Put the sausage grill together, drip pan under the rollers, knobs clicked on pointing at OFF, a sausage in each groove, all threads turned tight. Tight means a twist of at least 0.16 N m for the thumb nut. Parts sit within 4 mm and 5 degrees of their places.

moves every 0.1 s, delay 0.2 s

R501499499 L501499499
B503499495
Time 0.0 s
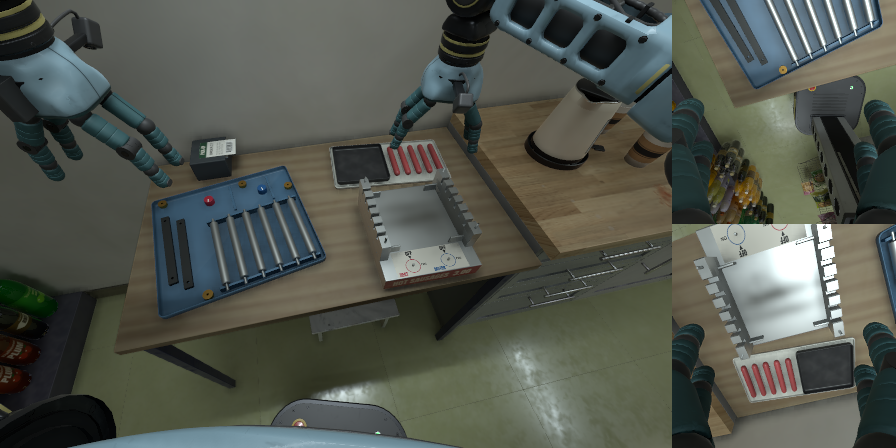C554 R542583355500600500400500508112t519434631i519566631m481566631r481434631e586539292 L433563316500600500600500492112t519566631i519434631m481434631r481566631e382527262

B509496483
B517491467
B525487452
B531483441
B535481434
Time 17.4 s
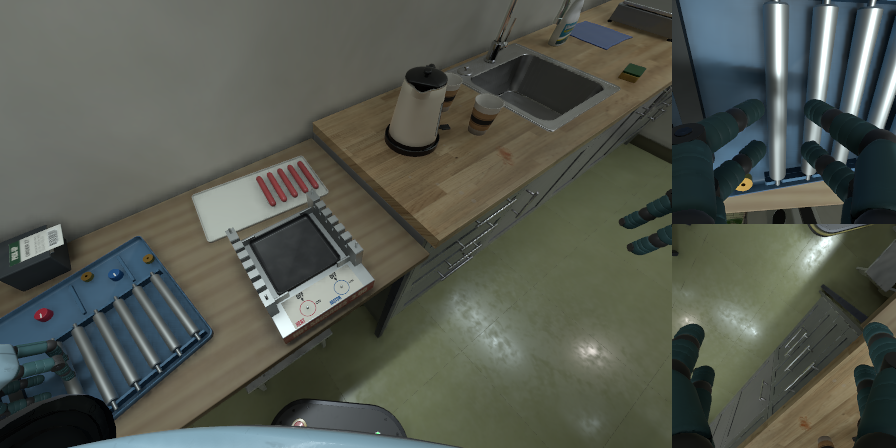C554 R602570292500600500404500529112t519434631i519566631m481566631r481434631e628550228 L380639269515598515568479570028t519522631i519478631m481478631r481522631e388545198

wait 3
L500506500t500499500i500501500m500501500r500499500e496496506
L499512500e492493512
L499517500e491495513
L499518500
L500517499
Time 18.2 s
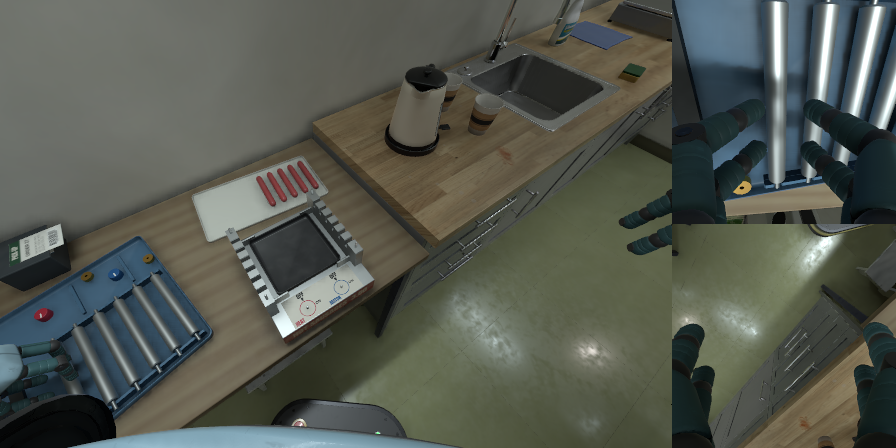C554 R602570292500600500404500529112t519434631i519566631m481566631r481434631e628550228 L380642269515598514568479570026t519521631i519479631m481478631r481521631e386544201

L501515499
L500509499
hold
L500501500
Lt500494500i500505500m500506500r500495500
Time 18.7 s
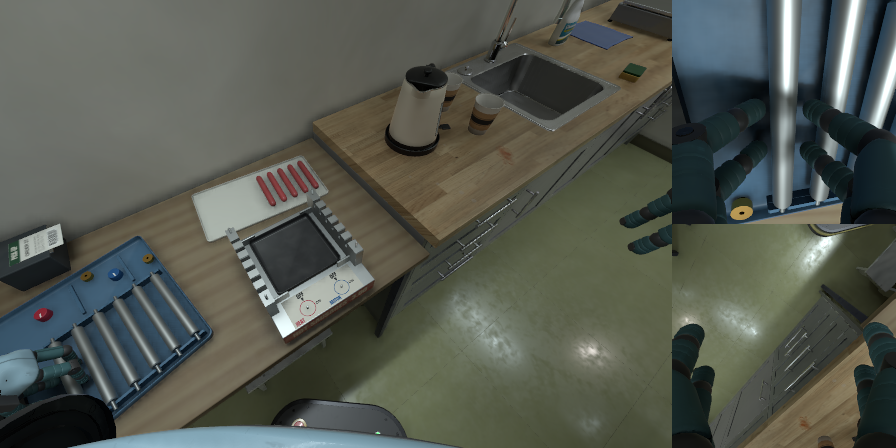C554 R602570292500600500404500529112t519434631i519566631m481566631r481434631e628549229 L380648269515598514568479570026t519521631i519479631m481479631r481521631e384545204

hold
Lt500494500i500505500m500506500r500495500
Li500505500r500495500
Lt500498499i500502499m500503499r500498499
Lt500486494i500520492m500521491r500481492
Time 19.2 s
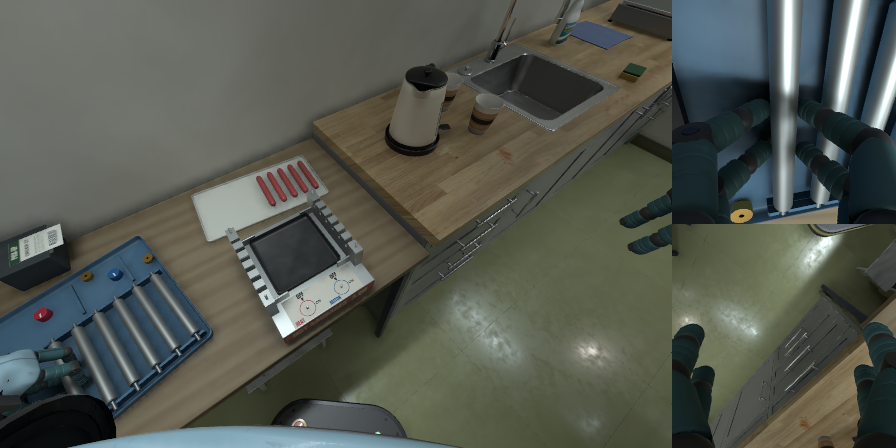C554 R602570292500600500404500529112t519434631i519566631m481566631r481434631e628549229 L380648269515598514568479570017t519516632i519483631m481483632r481517631e384545204

Lt500475486i500535478m500537477r500465478
Lt500468480i500544467m500545465r500457467
Lm500544466r500458468
Lt500470482r500459469
hold
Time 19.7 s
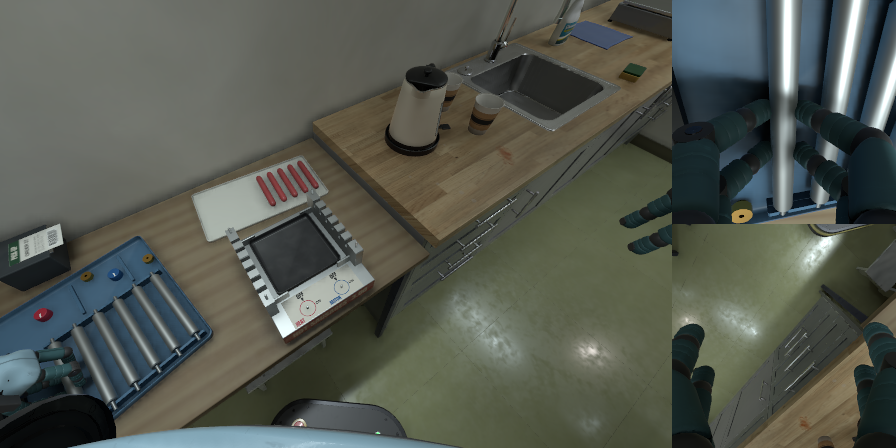C554 R602570292500600500404500529112t519434631i519566631m481566631r481434631e628549228 L380648269515598514568479570012t519514630i519485631m481485631r481514630e384545204

hold
L500492499
L501483501500499500500
L506475507500496500500
L514471515500493500500e504494495
L524469526500488501500e500496501
L532468535500484501500e495500508
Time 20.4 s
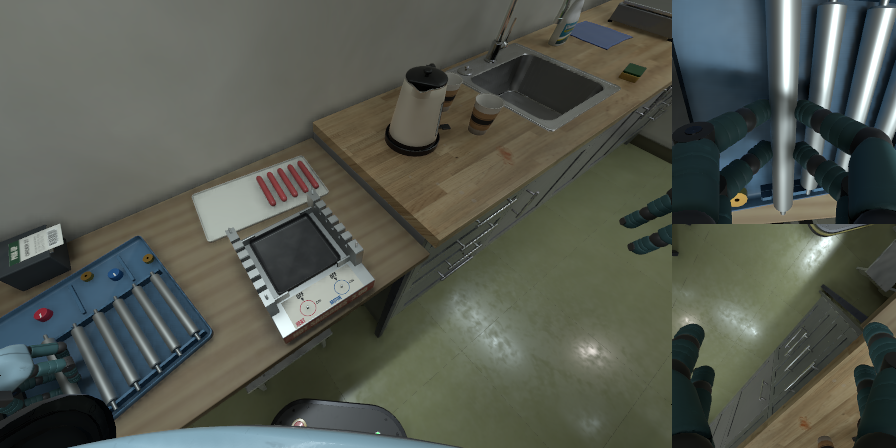C554 R602570292501600500404500529112t519434631i519566631m481566631r481434631e628549229 L382641272514598515565480573012t519514630i519485631m481485631r481514630e385542202

L538469541500481500500e489502518
L540470543500480500500e485507524
L542472543500479500500e482511532
L543475543500479500500
L545478543500479500500
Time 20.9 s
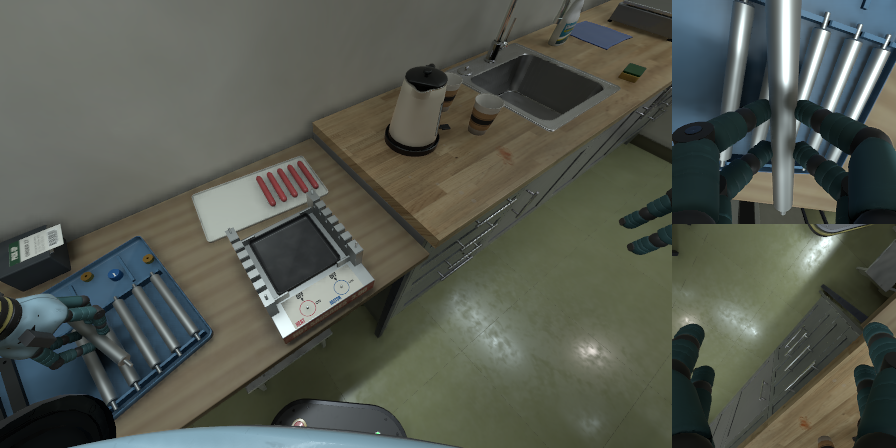C554 R602570292501600500404500529112t519434631i519566631m481566631r481434631e628550228 L398628289508598517544481588012t519513630i519485631m481485631r481514630e380544210

L547481543500479500500
L549484543500479500500
L550487543501479499500
L550489542501480499500
L551490542500480499500
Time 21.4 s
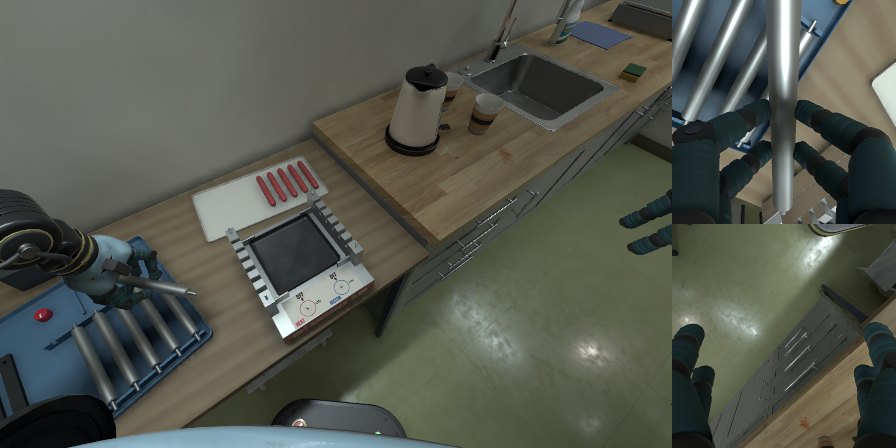C554 R602570292501600500404500529112t519434631i519566631m481566631r481434631e628549228 L418619308502598518514482597012t519513630i519485631m481485631r481514630e373550238

L551490541500480500500
L552489541500479500500e526510578
L552489541501479500500e533505573
L552491541501480500500
L552497539500479500500
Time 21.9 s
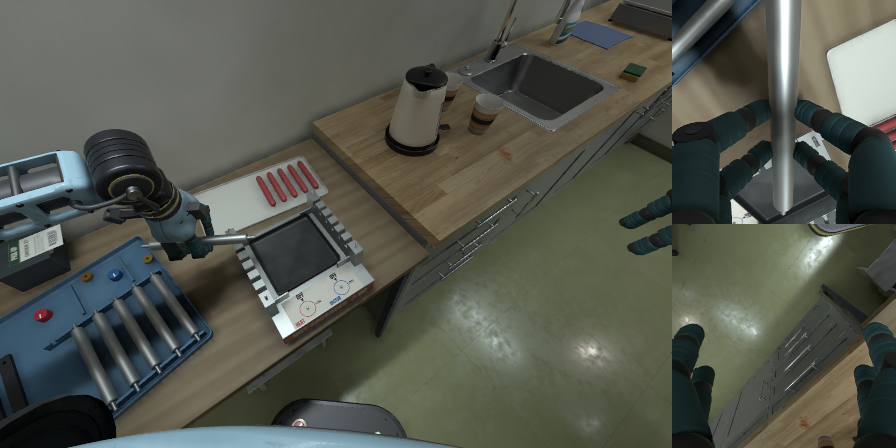C554 R602570291501600500404500529112t519434631i519566631m481566631r481434631e628550228 L440616327496598517483482597012t519513630i519485631m481485631r481514630e381556272

L552504536500479499500
L550515529500479499500
L545523522501480499500
L534524513501484500500t500471483i500543466m500544465
L523520507501489500500
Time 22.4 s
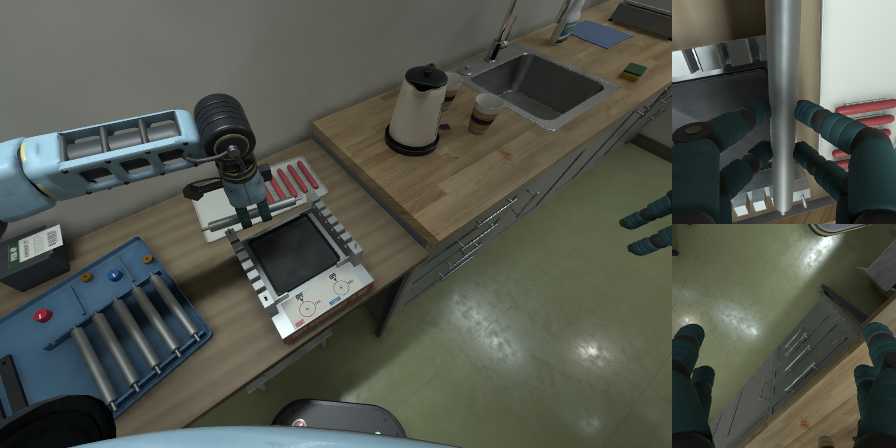C554 R602570291501600500404500529112t519434631i519566631m481566631r481434631e627550227 L462619342491599514454483587012t519513630i519485631m481485631r481514630e401559295

L511512502
hold
hold
hold
hold
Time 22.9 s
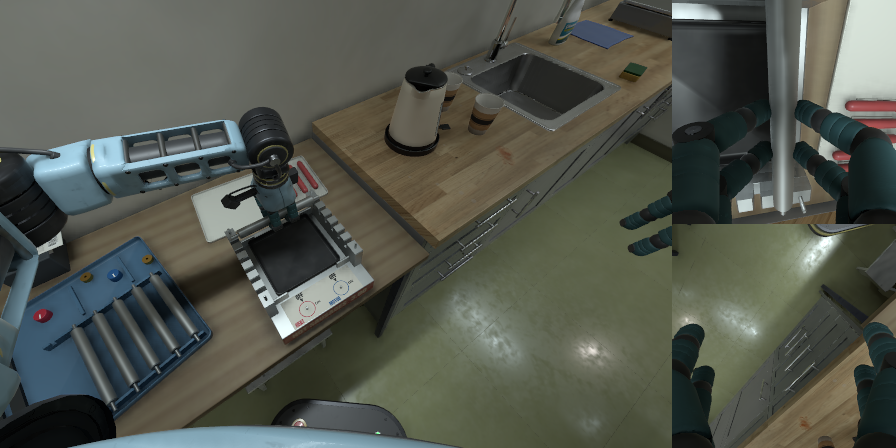C554 R602570291500600500404500529112t519434631i519566631m481566631r481434631e627550227 L469624344489598514445482582012t519514630i519485631m481485631r481514630e408562299

hold
hold
hold
L498499498
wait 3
L500504500501500499500
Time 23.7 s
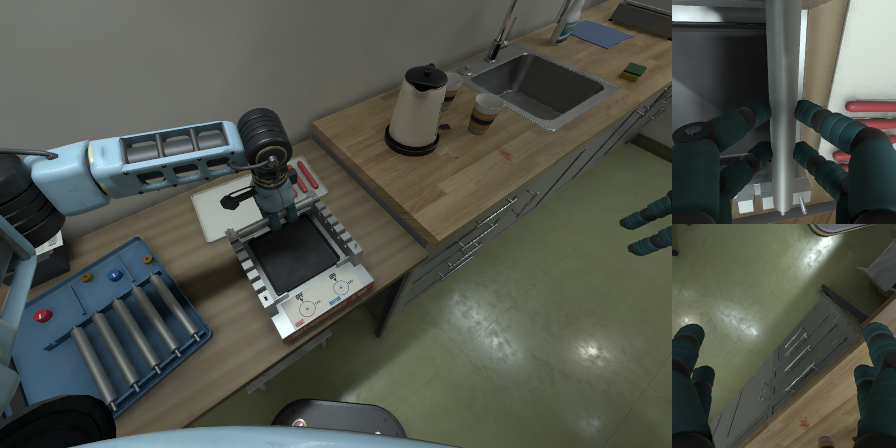C554 R602570291500600500404500529112t519434631i519566631m481566631r481434631e627550228 L468624344489598514446482582012t519514630i519485631m481485631r481514630e407562299

L500508500501500498500
L500512500
L499513499
L499513499
L499512499t500478489i500536477m500536476r500467480
Lt500492497i500514494m500514494r500488495
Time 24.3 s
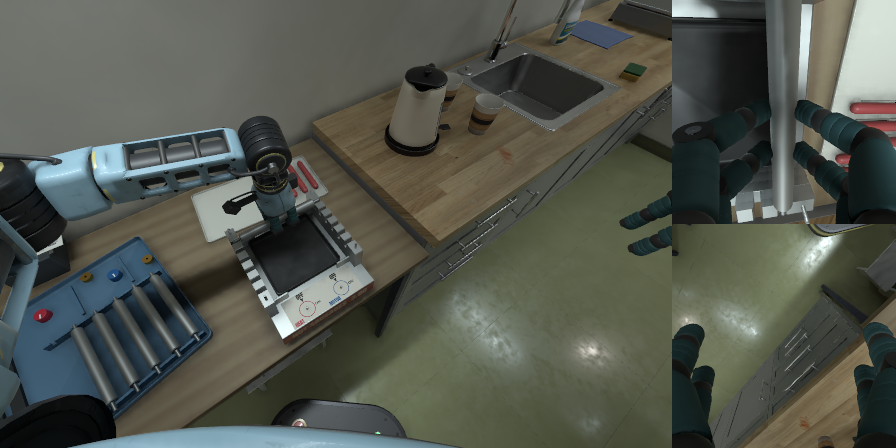C554 R602570291500600500404500529112t519434631i519566631m481566631r481434631e627550228 L468628344491598515445483582012t519514630i519485631m481485631r481514630e407564298

L499503499t500501500i500499500m500499500r500501500
Lt500503500i500497500m500497500r500503500
Lt500503500i500497500m500497500r500503500
hold
hold
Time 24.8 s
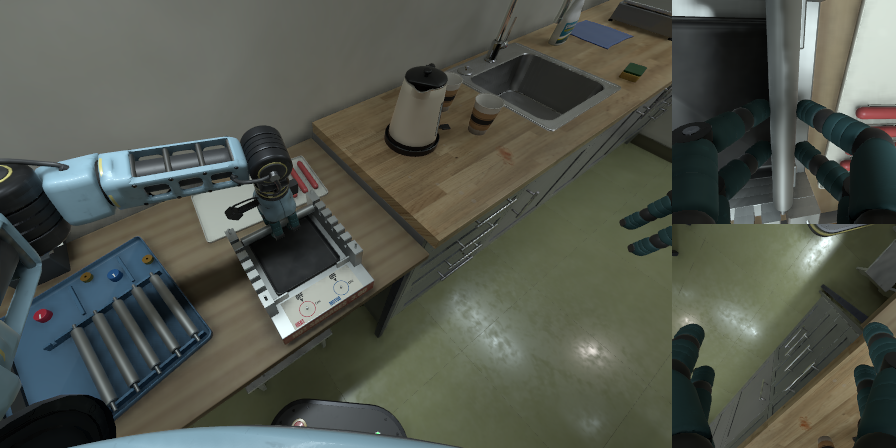C554 R602570291500600500404500529112t519434631i519566631m481566631r481434631e627550228 L468631344491598515445483582018t519516631i519482631m481483631r481516631e407565298

Lt500501500m500499500r500501500
Lt500502500i500499500r500502500
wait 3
L500491498r500501501
L500483497500501500500
L495475494500503500500
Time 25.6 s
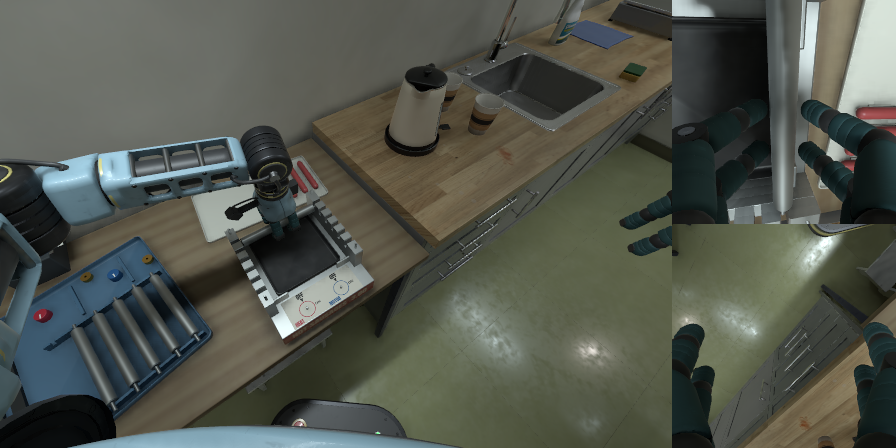C554 R602570291500600500404500529112t519434631i519566631m481566631r481434631e627550228 L468631344491598515445483582024t519520631i519480631m481480631r481520631e407565298

L487472491500506500500t500502501i500498500m500498500r500502500
L472469486500512500500
L460468480500517500500e460481472
L451474474500521500500t500501500
R498499499500500500500 L447482469500523501500
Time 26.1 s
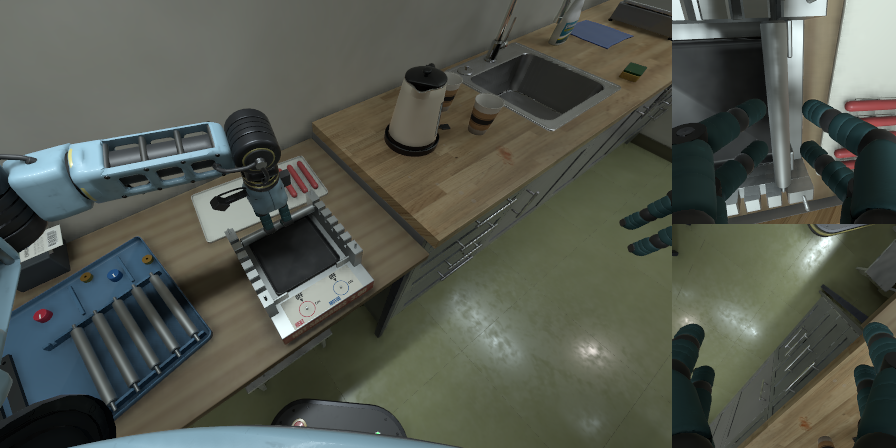C554 R602571291500600500404500529112t519434631i519566631m481566631r481434631e627550227 L464621341492598516451482585026t519521631i519479631m481479631r481522631e402561295

R499499499 L446495464500524501500
L447505460500524501500
L447512458500523501500
L448515456500523501500
L448517455500523500500
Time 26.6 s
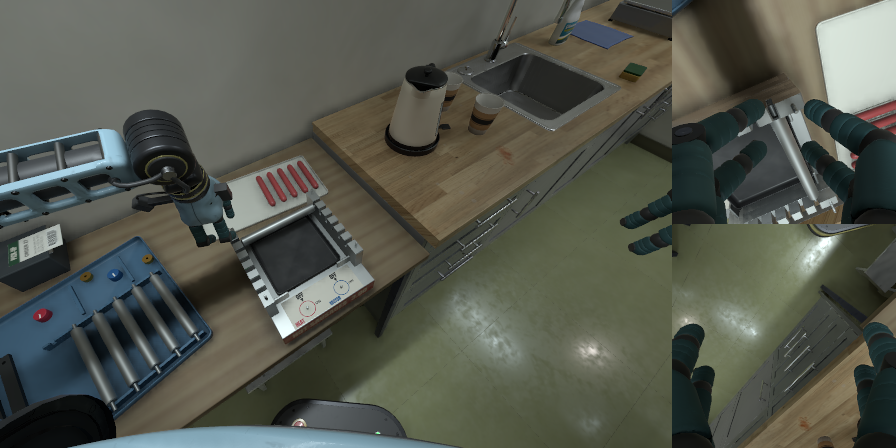C554 R602570291500600500404500529112t519434631i519566631m481566631r481434631e628549228 L441615326498598519486481597028t519522631i519478631m481478631r481522631e378555267

L450518456500523500500
L451519455500523500500
L452520455500523501500e503485427
L452521454500523501500
L454521454500524500500
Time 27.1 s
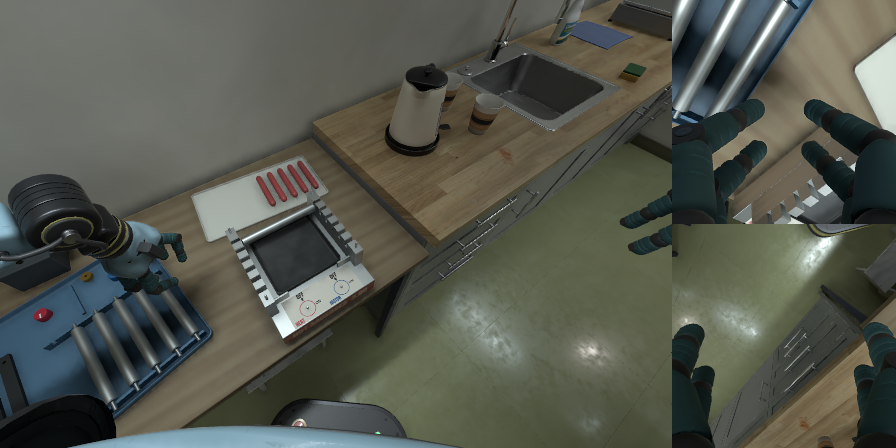C554 R602570292500600500404500529112t519434631i519566631m481566631r481434631e628549228 L419623308505598519521480596028t519522631i519478631m481478631r481522631e373549233

L454522454500524500500
L455523455501524500500
L456522456501522501500e517487465
L459520459501521501500
L468516467500517501500
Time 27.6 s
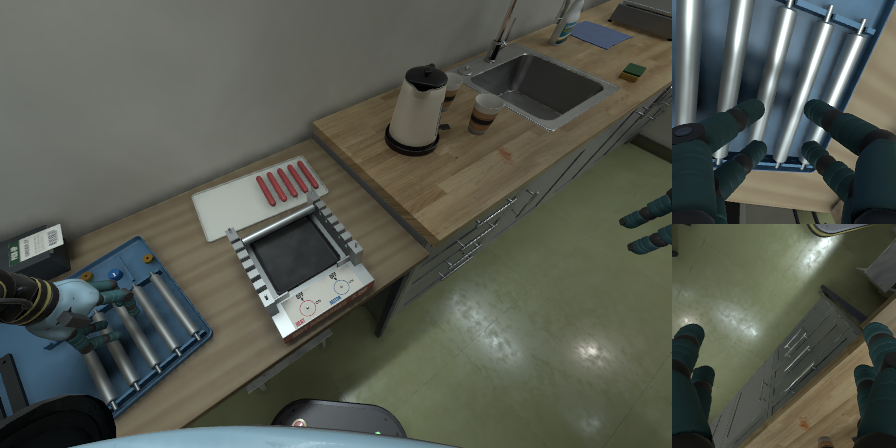C554 R602570292500600500404500529112t519434631i519566631m481566631r481434631e628549229 L398633288512598517553479582028t519522631i519478631m481478631r481522631e380542211

L477512477500512500500
L487506487
L495502494499503500500
hold
L500500500
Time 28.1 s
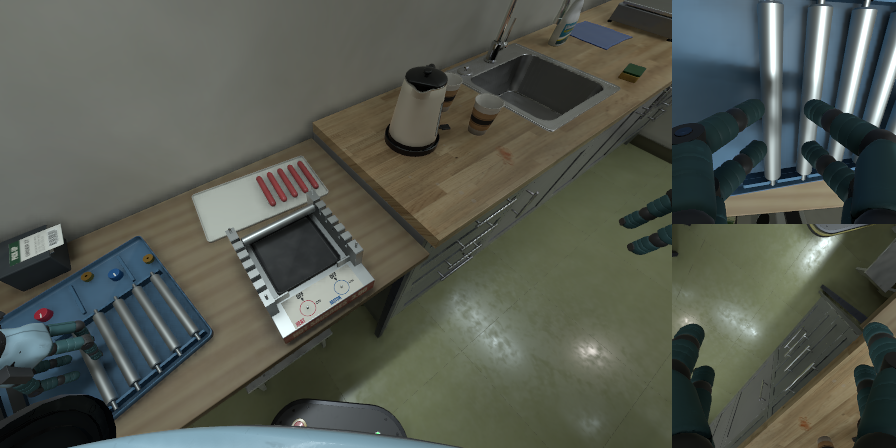C554 R602570292500600500404500529112t519434631i519566631m481566631r481434631e628550228 L387639276515598515568478570028t519522631i519478631m481478631r481522631e383540206

hold
L500501500t500499500i500501500r500499500
L500506500
L500512501501500501500
L500516501
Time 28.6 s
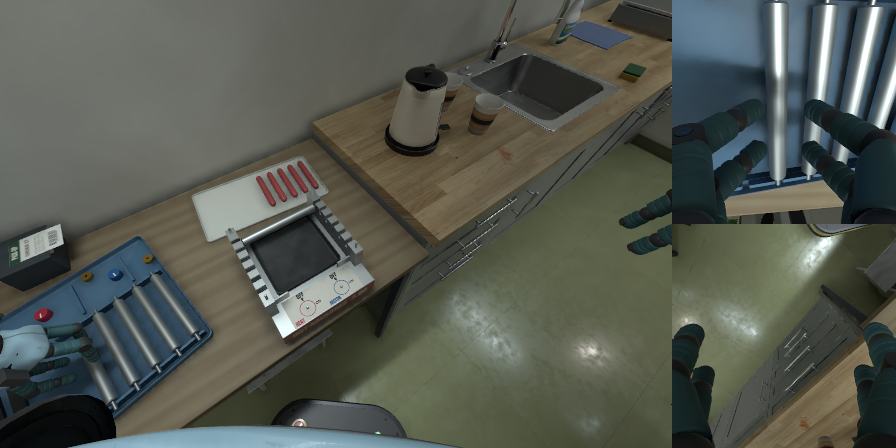C554 R602570292500600500404500529112t519434631i519566631m481566631r481434631e628550228 L387639276515598514568479570027t519522631i519478631m481478631r481522631e383540207

L500518500
L500517500
L500515499e496508506
L500509499e498506503
hold
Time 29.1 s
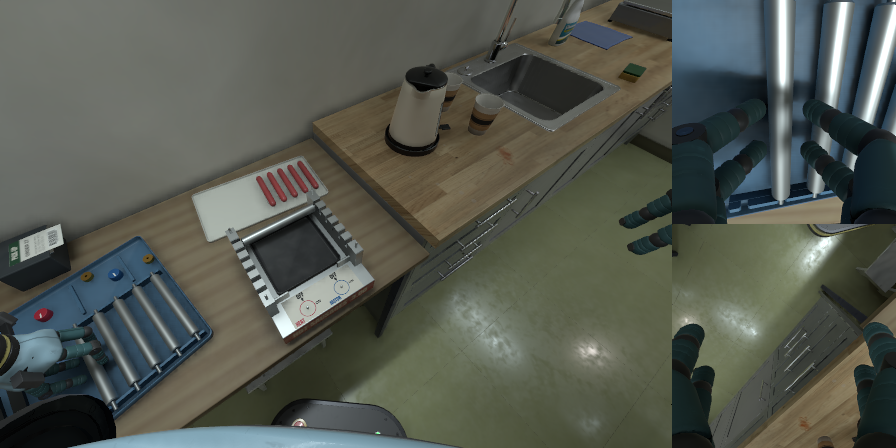C554 R602570292500600500404500529112t519434631i519566631m481566631r481434631e628550228 L387646277514598515569479570026t519521631i519479631m481478631r481521631e380542211

hold
Lt500495500i500505500m500506500r500495500
L500500500
Lt500494500i500505500m500506500r500495500
Lt500495500i500505500m500506500r500495500
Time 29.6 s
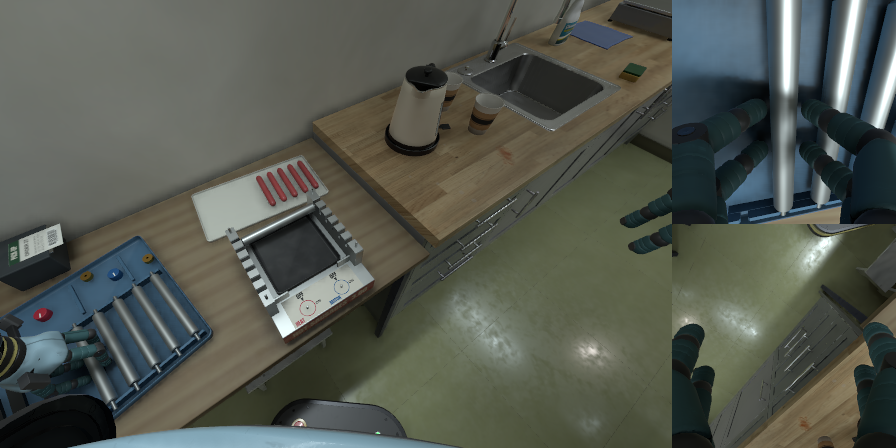C554 R602570292500600500404500529112t519434631i519566631m481566631r481434631e628549229 L387648277514598515569479570019t519518631i519482631m481482631r481518631e380543211

Lt500499500i500501500m500502500r500499500
Lt500487494i500519492m500520491r500482492
Lt500476487i500535479m500536478r500466480
Lt500469480i500544466m500545465r500457467
Lt500470481r500458468
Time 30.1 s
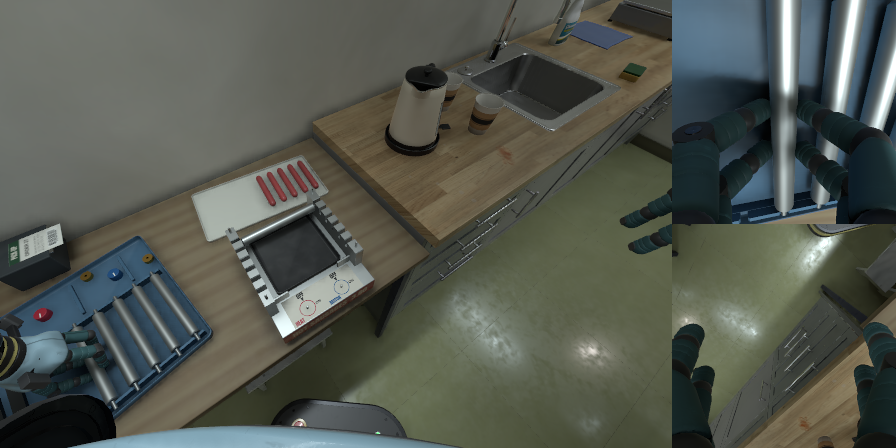C554 R602570292500600500404500529112t519434631i519566631m481566631r481434631e628549229 L387648277514598515569479570013t519514631i519485631m481485631r481515631e380543211

L500500499t500471482r500459469
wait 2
L500492499
L501483501500499500500
L505475509501496499500
L511472519503492497500
